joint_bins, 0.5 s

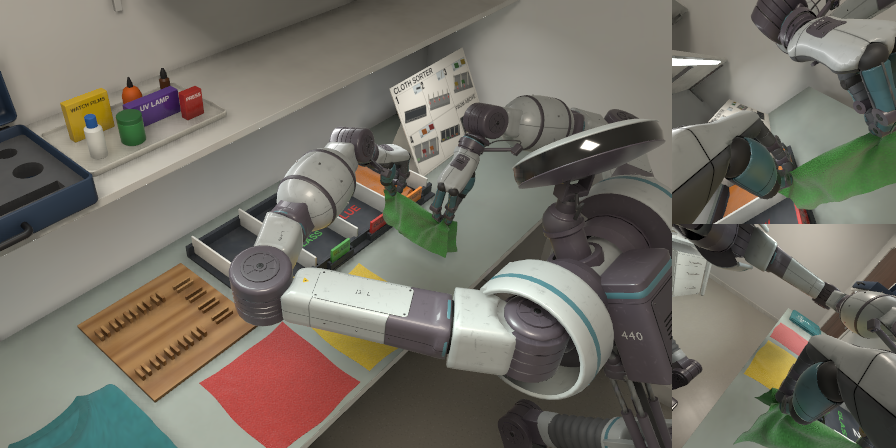R joints 107 67 -60 135 115 -64 -28, 478 -118 178, -1 14 -99, -4 99 14, 0, tips 14 51 152, 26 60 154, 5 64 156. L joints 124 34 -82 108 106 -50 -19, 650 -117 178, 1 -20 -98, -3 98 -20, 0, tips 22 -51 153, 31 -66 155, 6 -62 154. Torso joints 310. Base. Camera -142 965 1131, 53 -57 -63, -72 -69 2

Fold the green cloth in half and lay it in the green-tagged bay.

126 115 129 103 137 133 112 0 128 128 128 128 128 128 128 128 128 116 130 141 106 146 129 94 0 128 128 128 128 128 128 128 128 128 128 128 128 128
